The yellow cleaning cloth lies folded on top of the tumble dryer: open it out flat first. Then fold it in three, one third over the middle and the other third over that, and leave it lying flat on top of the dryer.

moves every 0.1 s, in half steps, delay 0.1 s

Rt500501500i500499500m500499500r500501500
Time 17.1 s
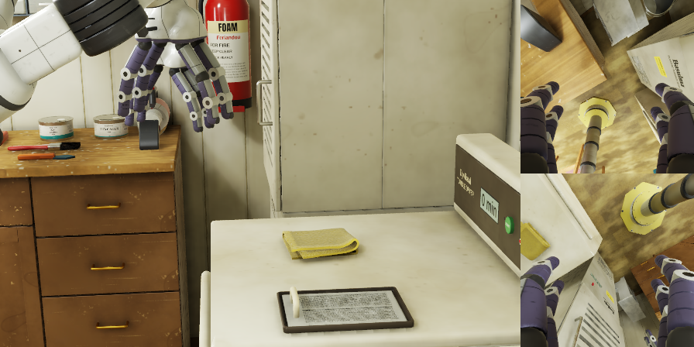C515 R449588720500600500412500547202t529383735i529616735m471616735r471384735e434526605 L431620857500600500588500452202t529617735i529383734m471383734r471617734e323506894

R510506491500504500500t500512500i500488500m500488500r500512500
R526514475500508500500
R545524454500514500500t500510499i500489499m500489499r500511499
R559530440500518500500t500506499i500490499m500490499r500510499
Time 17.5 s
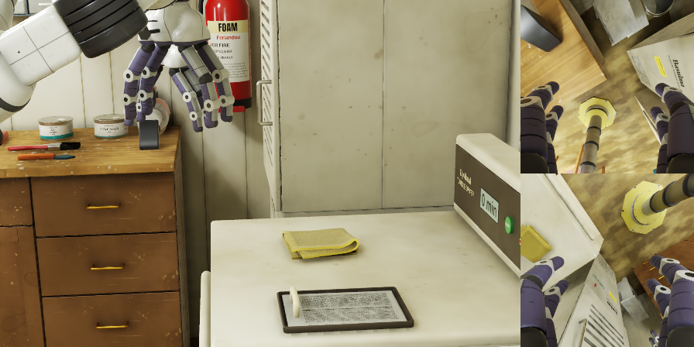C515 R453590717500600500414500551184t529395735i529605735m471605735r471395735e434527603 L430620857500600500588500452202t529617735i529383734m471383734r471617734e323506894

R563534435500520500500t500505500i500489500m500489500r500511500
R566536432500522500500t500506500i500488500m500488500r500512500
R568538430500524500500t500508500i500487500m500487500r500512500
R571538429500524500500t500508500i500488500m500488500r500512500
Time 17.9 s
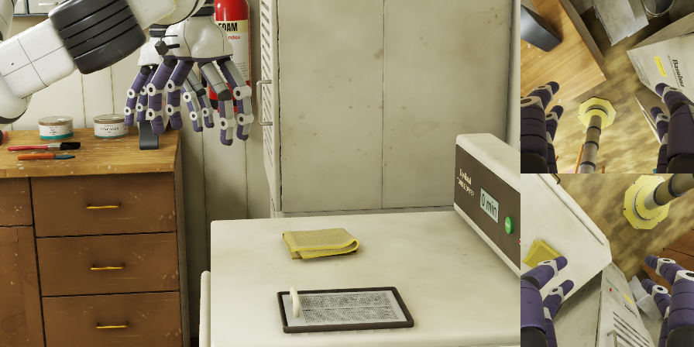C515 R466597703499600500423499563163t529403734i529591734m471591734r471409735e434532592 L431620857500600500588500452202t529617735i529383734m471383734r471617734e323506894

R570536431499522497500t500508500i500488500m500488500r500512500
R568536430499522497500t500508500i500488500m500488500r500512500
R568538430499522497500t500509500i500488500m500488500r500512500
R568538430499522497500t500510500i500488500m500488500r500512500
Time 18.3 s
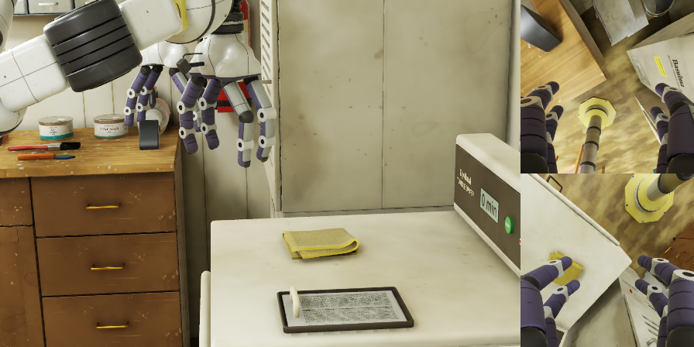C515 R480604688499600501434499575137t529414734i529576734m471576734r471424734e434538582 L431620857500600500588500452202t529617735i529383734m471383734r471617734e323506894

R571538429499524497500t500510500i500488500m500488500r500512500
R568534432499522497500t500510500i500488500m500488500r500512500
R568536430499522497500t500510500i500488500m500488500r500512500
R568536430499522497500t500510500i500488500m500488500r500512500
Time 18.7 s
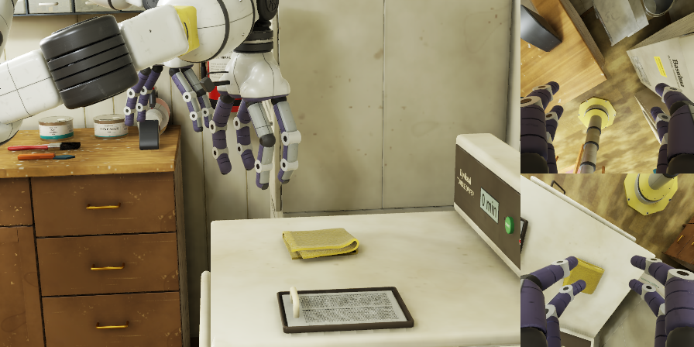C515 R495612674499600501447499585109t529426734i529561734m471561734r471438734e434544575 L431620857500600500588500452202t529617735i529383734m471383734r471617734e323506894

R568538430499524497500t500512500i500488500m500488500r500512500e496512480
R568538432497522497500t500512500i500488500m500488500r500512500e496512482
R566534436497524497500t500512500i500488500m500488500r500512500
R559530444499526497500t500512500i500488500m500488500r500512500
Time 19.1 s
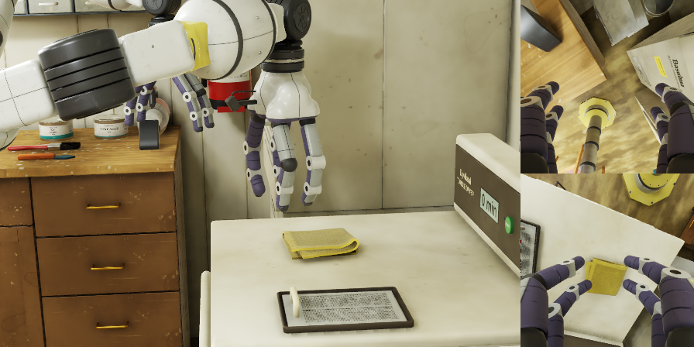C515 R509620660499600501462499592080t529441734i529547734m471547734r471453735e433548570 L431620857500600500588500452202t529617735i529383734m471383734r471617734e323506894

R558534454499520497500t500512500i500488500m500488500r500512500
R559542463t500512500i500488500m500488500r500512500
R559544476498502495500t500512500i500489500m500489500r500511500
R549540492t500512500i500495500m500495500r500505500
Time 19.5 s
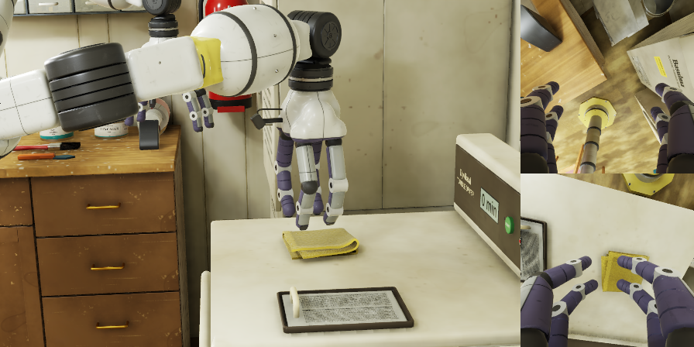C515 R521628650498600501472499596050t529457734i529532735m471532735r471467735e435553570 L431620857500600500588500452202t529617735i529383734m471383734r471617734e323505894

R529526502t500512500i500496500m500496500r500504500
R511510506t500507500i500499500m500499500r500501500
Rt500504498i500490497m500490497r500510497
R499498502t500504500i500499500m500499500r500501500
